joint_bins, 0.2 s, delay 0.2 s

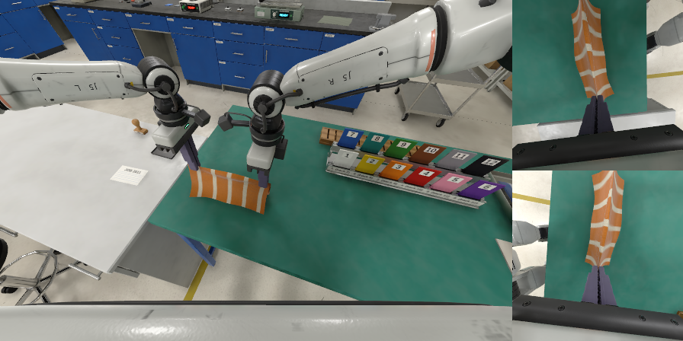R joints 112 10 -121 95 -68 63 0, 432 -21 119, 0 0 -100, 96 -28 0, 2. L joints 100 37 -109 93 -82 77 -53, 495 187 117, -1 0 -100, -96 29 1, 2. Torso joints 396. Base. Head 0 52. Camera 145 0 538, 62 0 -79, 0 -100 0

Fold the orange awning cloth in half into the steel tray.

134 128 128 128 135 130 125 2 134 128 127 128 133 131 127 2 129 128 128 128 128 128
